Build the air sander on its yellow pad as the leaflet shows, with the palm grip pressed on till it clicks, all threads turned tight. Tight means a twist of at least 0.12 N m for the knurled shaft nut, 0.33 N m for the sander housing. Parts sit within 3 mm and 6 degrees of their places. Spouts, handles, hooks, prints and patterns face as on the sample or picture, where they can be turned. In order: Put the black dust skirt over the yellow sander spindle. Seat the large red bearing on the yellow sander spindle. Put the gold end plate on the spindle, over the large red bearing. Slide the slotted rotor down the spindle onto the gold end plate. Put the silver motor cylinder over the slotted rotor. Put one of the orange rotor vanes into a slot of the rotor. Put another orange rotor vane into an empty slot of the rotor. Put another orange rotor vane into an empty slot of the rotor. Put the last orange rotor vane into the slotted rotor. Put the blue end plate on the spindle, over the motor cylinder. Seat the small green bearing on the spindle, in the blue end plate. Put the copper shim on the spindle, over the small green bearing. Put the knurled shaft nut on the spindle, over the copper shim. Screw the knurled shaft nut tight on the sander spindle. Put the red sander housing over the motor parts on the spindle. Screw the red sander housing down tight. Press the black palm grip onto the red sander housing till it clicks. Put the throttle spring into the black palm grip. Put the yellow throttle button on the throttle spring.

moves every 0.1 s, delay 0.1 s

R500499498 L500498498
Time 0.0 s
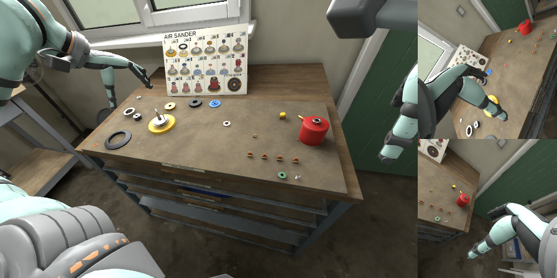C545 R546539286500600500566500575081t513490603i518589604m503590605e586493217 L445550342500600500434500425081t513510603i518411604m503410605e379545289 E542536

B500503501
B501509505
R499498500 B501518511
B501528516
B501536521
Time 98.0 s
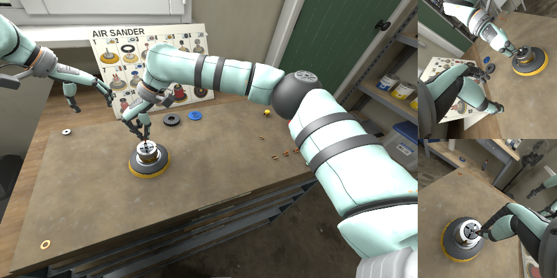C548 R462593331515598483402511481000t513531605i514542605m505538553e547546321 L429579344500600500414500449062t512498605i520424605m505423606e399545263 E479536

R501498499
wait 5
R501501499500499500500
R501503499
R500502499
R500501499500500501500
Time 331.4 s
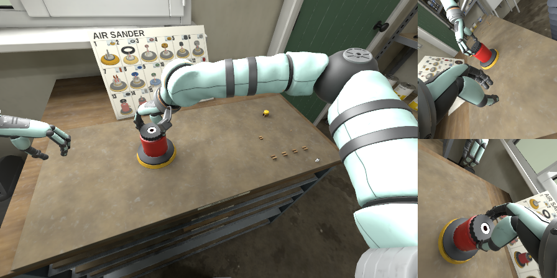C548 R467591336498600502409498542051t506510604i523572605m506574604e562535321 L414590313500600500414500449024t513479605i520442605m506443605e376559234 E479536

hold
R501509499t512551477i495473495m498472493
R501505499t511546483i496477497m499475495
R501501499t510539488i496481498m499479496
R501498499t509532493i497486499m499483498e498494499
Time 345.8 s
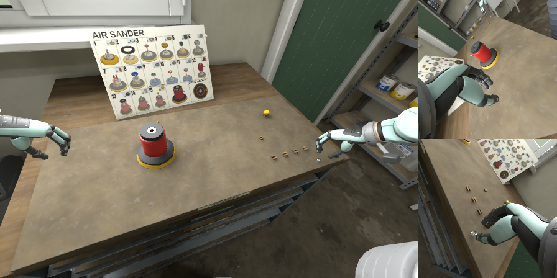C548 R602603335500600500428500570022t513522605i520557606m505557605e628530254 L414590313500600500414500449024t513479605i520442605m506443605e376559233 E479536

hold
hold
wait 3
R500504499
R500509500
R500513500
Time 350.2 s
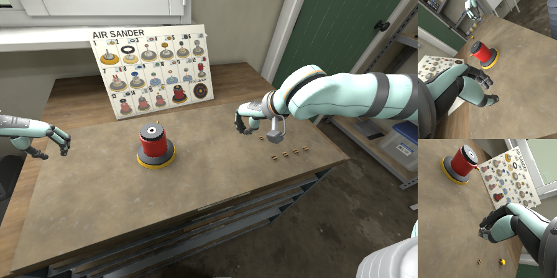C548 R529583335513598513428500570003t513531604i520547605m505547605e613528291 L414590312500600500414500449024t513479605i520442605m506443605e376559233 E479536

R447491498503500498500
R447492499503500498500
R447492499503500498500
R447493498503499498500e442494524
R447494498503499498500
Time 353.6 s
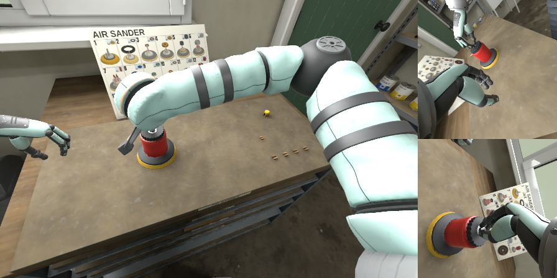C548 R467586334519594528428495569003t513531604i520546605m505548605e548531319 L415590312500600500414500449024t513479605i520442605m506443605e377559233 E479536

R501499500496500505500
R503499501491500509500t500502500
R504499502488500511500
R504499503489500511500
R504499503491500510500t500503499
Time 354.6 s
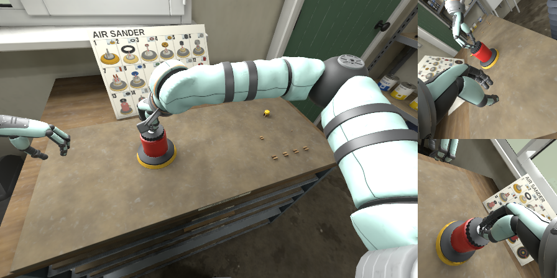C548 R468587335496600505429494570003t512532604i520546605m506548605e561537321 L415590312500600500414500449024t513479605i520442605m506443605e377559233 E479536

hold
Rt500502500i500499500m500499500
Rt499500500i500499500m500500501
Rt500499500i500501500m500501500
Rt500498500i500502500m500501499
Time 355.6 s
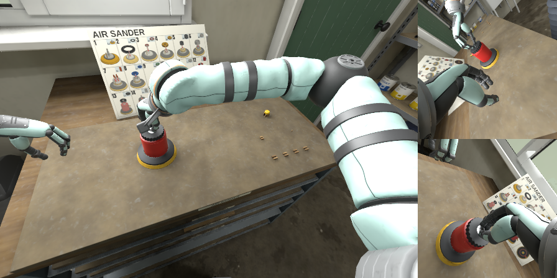C548 R468587335496600505429494570009t512529603i521550605m506552605e561537321 L415590312500600500414500449024t513479605i520442605m506443605e377559233 E479536

Rt500495501
hold
hold
R501493500t500490501i500507500m500506500
R503486500t500485501i500510500m500509500
R510480504t501492500
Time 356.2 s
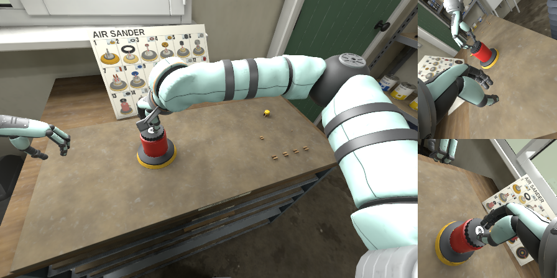C548 R468585335496600505429494570022t512521604i521555605m506556605e561537321 L415590312500600500414500449024t513479605i520442605m506443605e377559233 E479536

R520479510t501498500
R532483516t500502500
R542489521499501499500t500502500
R546494524i499501500
R546497525
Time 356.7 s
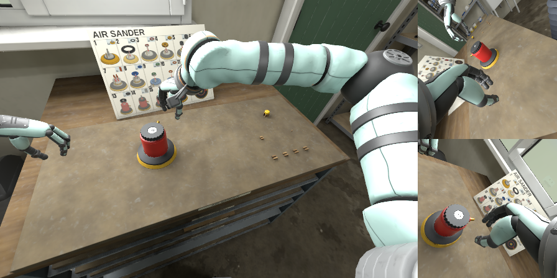C548 R484577344497600504429495571032t513517604i521561605m506562605e574533318 L415590312500600500414500449024t513479605i520442605m506443605e377559233 E479536

R546500525500501500500
R546502524499502499500
R545503524
R545504525500501499500e523501487
R545505524500502499500
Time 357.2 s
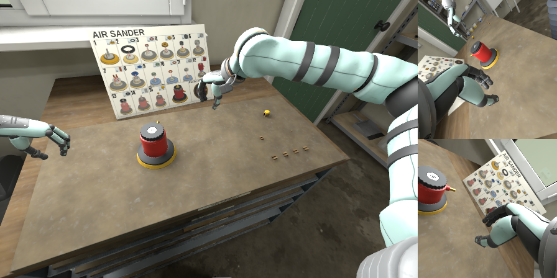C548 R509578358498600503431496572032t513517604i520562605m506562605e593535310 L415590312500600500414500449024t513479605i520442605m506443605e377559233 E479536

R545506524
R545507524499501499500
R545508524499501499500
R544509524500502499500
R544510524
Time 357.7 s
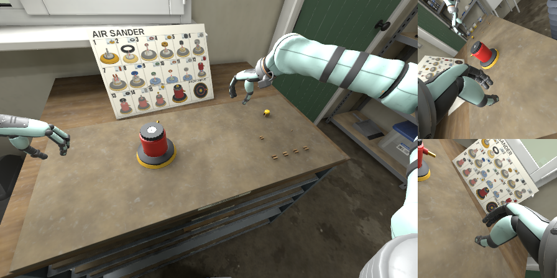C548 R534583372499600502432498574032t513517604i520562605m506562605e603536304 L415590312500600500414500449024t513479605i520442605m506443605e376559233 E479536

R544511523499501499500
R543512523
R543515523500501499500
R542517522
R537519519500501499500e493513507
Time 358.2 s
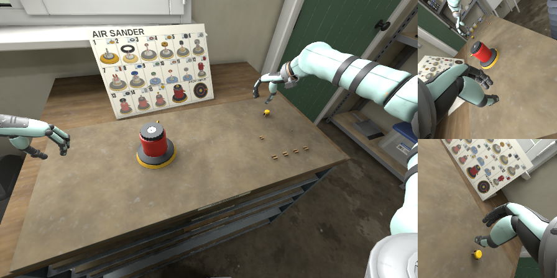C548 R558591386499600500434499575032t513517604i520562605m506562605e605541302 L415590312500600500414500449024t513479605i520442605m506443605e376559233 E479536

R531521516e490513510
R518518509
R507514503
R501506500
R500500498
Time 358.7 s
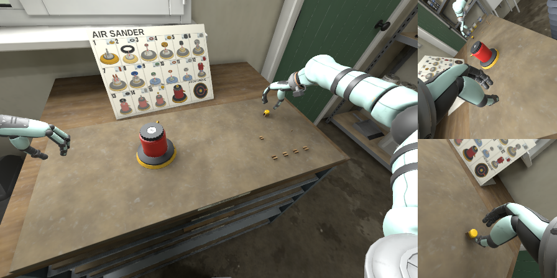C548 R569601392500600500434500575032t513517604i520562605m506562605e603547305 L414590312500600500414500449024t513479605i520442605m506443605e376559233 E479536

hold
hold
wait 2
R499498499
R498498498
R498498498
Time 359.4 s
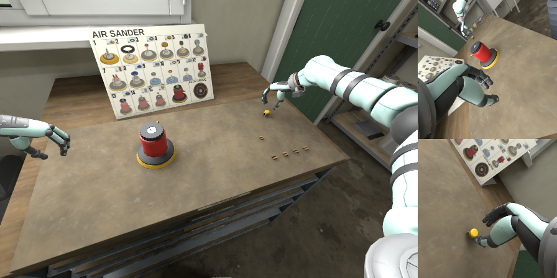C548 R569601392500600500434500575032t513517604i520562605m506562605e603547305 L414590312500600500414500449024t513479605i520442605m506443605e376559233 E479536

hold
hold
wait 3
R500502497
R500507497
R500512498
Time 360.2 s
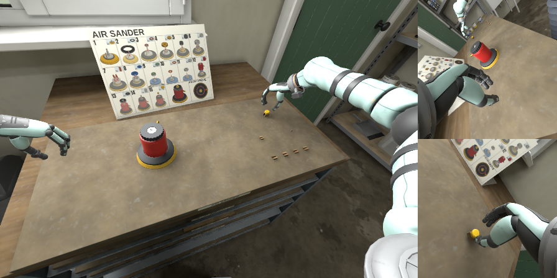C548 R569603392500600500434500576032t513517604i520562605m506562605e603548305 L414590312500600500414500449024t513479605i520442605m506443605e376559233 E479536

R500514498
R500511498500501500500
R499507498
R499503498
hold
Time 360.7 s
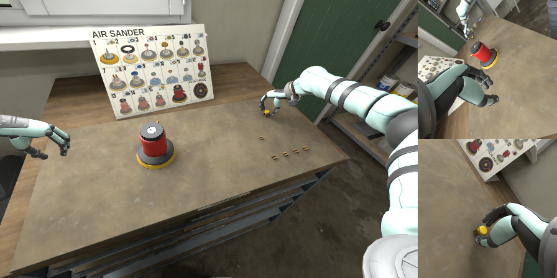C548 R569609391500600500435500576032t513517604i520562605m506562605e603550305 L415590312500600500414500449024t513479605i520442605m506443605e376559233 E479536

hold
Rt500503500i500498500m500497500
Rt500508500i500492500m500492500
Rt500507500m500494500
Rt500505499i500498499m500498499
Rt500501500i500499500m500498500
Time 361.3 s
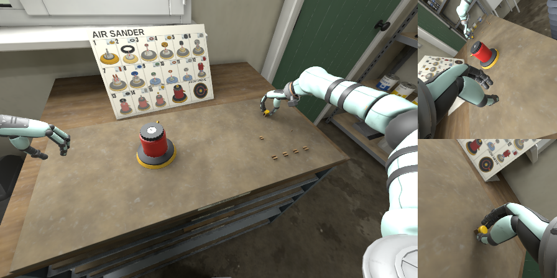C548 R569609391500600500435500576019t513523604i520555605m506555605e603551305 L414590312500600500414500449024t513479605i520442605m506443605e376559233 E479536

Rt500503500i500496500m500496500
Ri500497501
Rt500499500i500496500m499500500
Rt500503499i500500499m500499499
Rt500507498i500499499m500497499
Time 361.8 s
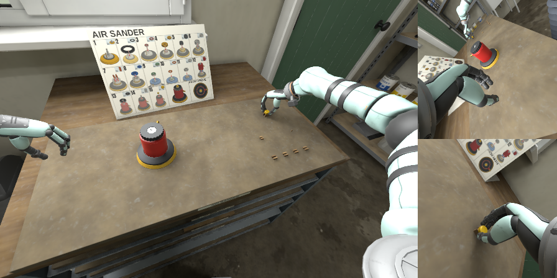C548 R569609391500600500435500576017t513524604i520552605m505554605e603551305 L414590312500600500414500449024t513479605i520442605m506443605e376559233 E479536

hold
hold
R500493499i500498500m500496499
R499486498
R495478496
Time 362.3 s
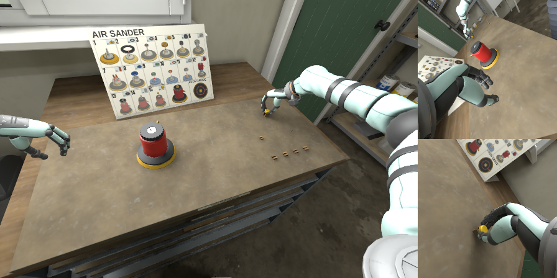C548 R569608391500600500435500576015t513526604i520553605m506553605e603550305 L414590312500600500414500449024t513479605i520442605m506443605e376559233 E479536

R489473493
R478470486
R465470480t501507499i499497499m499495498
R458473476t501508498
R456477475m500494498
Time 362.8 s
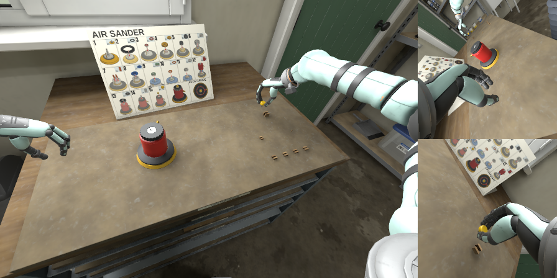C548 R557594385500600500435500576014t513526604i520552605m505553605e605543303 L414590312500600500414500449024t513479605i520442605m506443605e376559233 E479536

R456480475500499501500t501509498i500496499m500494498e496488501
R455481474
R454482473
R454484474
R454486474
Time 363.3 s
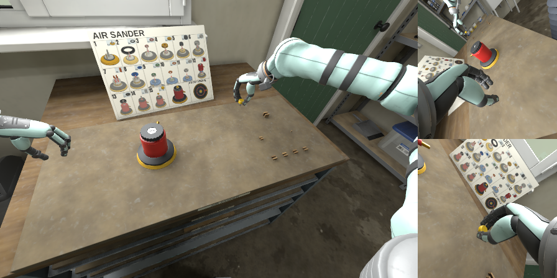C548 R532584371500600501435499576013t514526604i520552605m505553605e603536304 L414591312500600500414500449024t513479605i520442605m506443605e376559233 E479536

R454487474500500501500
R454487474
R454488473e474493515
R454490473
R453491473
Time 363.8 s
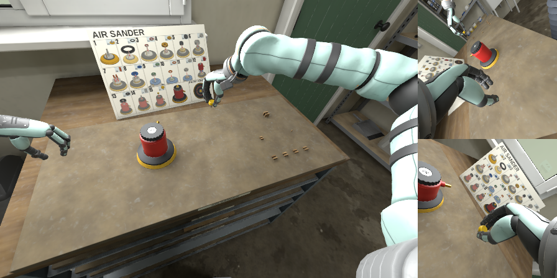C548 R506577357499600501435499576013t514526604i520552605m505553605e593533310 L415590312500600500414500449024t513479605i520442605m506443605e377558233 E479536

R453491473
R454493473
R454496473501500501500
R454499473
R458504476
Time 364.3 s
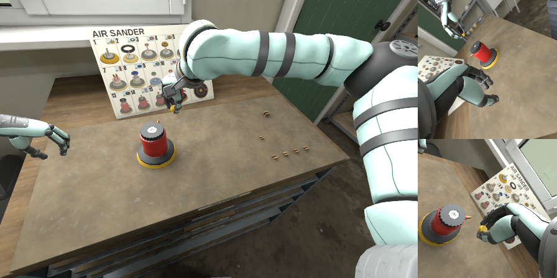C548 R480575342499600502435498576013t514526604i520552605m505553605e573530317 L415590312500600500414500449024t513479605i520442605m506443605e377559233 E479536

R466509480
R480512487
R493512494
R500507498t499507498i499498499m500495498
Rt499506498m500496498
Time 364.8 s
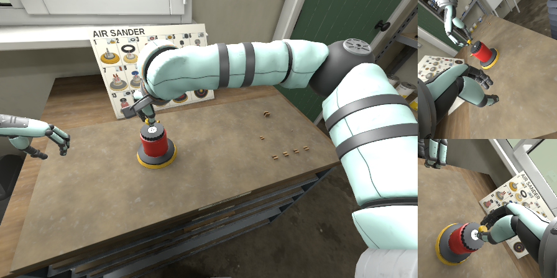C548 R467581335499600501435498576013t514526604i520552605m505553605e558531320 L415590312500600500414500449024t513479605i520442605m506443605e377558233 E479536

hold
hold
Ri500499500
hold
R503499500
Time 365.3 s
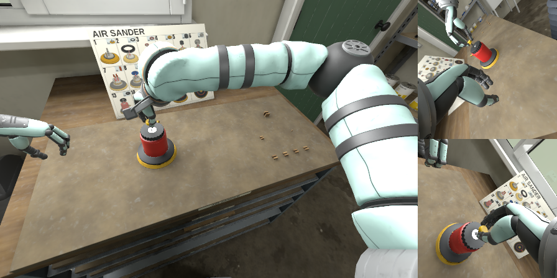C548 R467581335499600502435498576014t513526604i520552605m505553605e558532320 L415590312500600500414500449024t513479605i520442605m506443605e377559233 E479536

hold
hold
hold
Rt500507498i499497499
hold
Rt501507498m500495498
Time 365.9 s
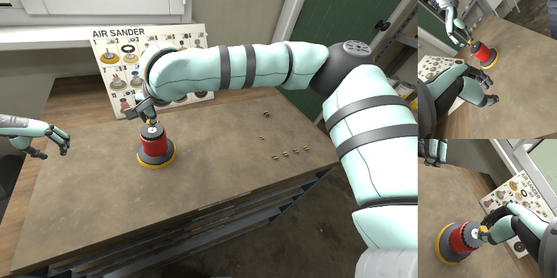C548 R467581335499600502435498576014t513526604i520552605m505553605e558532320 L415590312500600500414500449024t513479605i520442605m506443605e377559233 E479536

hold
hold
R502500499
R502503499501500500500
R501504499
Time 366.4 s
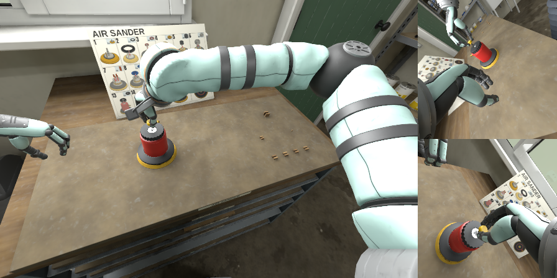C548 R468581335499600502435498576014t513526604i520552605m506553605e559532320 L415590312500600500414500449024t513479605i520442605m506443605e377559233 E479536

R501503499
R501501499
hold
R501499499
hold
R501499499
R501502499
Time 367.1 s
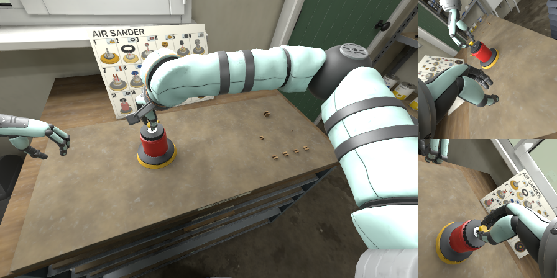C548 R468583335499600502435497576014t513526604i520552605m506553605e558533320 L415590312500600500414500449024t513479605i520442605m506443605e377559233 E479536

R501505499
R501505499
R501503499
R501501499
hold
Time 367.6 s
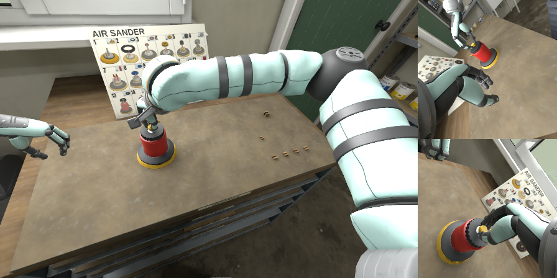C548 R468586335499600502435497576014t513526604i520552605m506553605e558535320 L415590312500600500414500449024t513479605i520442605m506443605e377559233 E479536

hold
Rt500506499i500499500m500496499
Rt500502500m500499500
Rt500499500i500501500m500501500
Rt500499500i500501500m500501500
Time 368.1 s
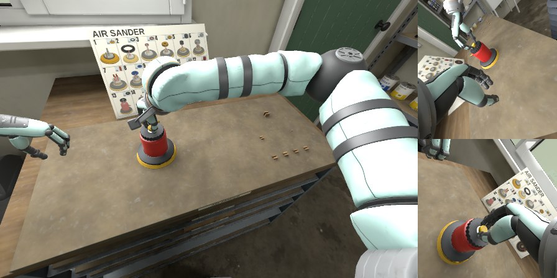C548 R468586335499600502435497576015t513526604i520552605m506553605e558535320 L415590312500600500414500449024t513479605i520442605m506443605e377559233 E479536

Rt500498500i500502500m500502500
Rt500498500i500503500m500502500
Rt500496500i500504500m500504500
hold
Ri500502500
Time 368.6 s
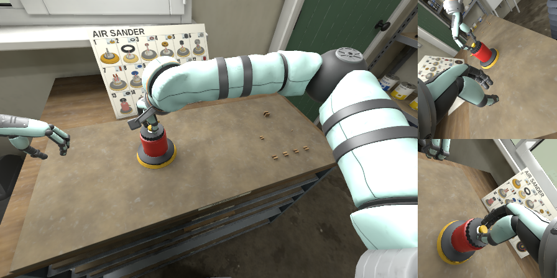C548 R468586335499600502435497576021t513523605i520556605m506556605e558535320 L415590312500600500414500449024t513479605i520442605m506443605e377559233 E479536

hold
Ri500501500
Ri500501500
Rt500499500i500501500
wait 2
R501493499t500495500i500505500m500505500
R502486498t500489500i500511500m500511500
R507478493t500485500i500515500m500515500
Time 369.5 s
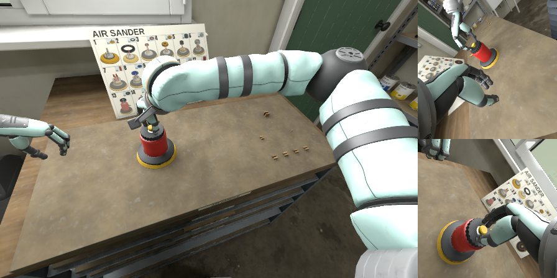C548 R468585335499600502435498576028t513519605i520560605m506560605e558534320 L415590312500600500414500449024t513479605i520442605m506443605e377558233 E479536

R512473487t500483500i500517500m500517500
R516474481t500482500i500517500m500518500
R519478478t500484498i500514499m500516499
R516485482500500500500i500508498
R510491488
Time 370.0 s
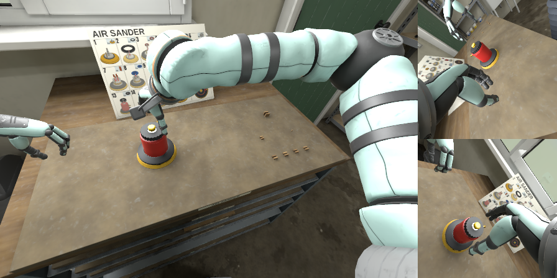C548 R474573328498600503435497576079t513494604i520586605m506585606e565526318 L415590312500600500414500449024t513479605i520442605m506443605e377559233 E479536

R505496494t500498500
R502498498i500501500
hold
hold
hold
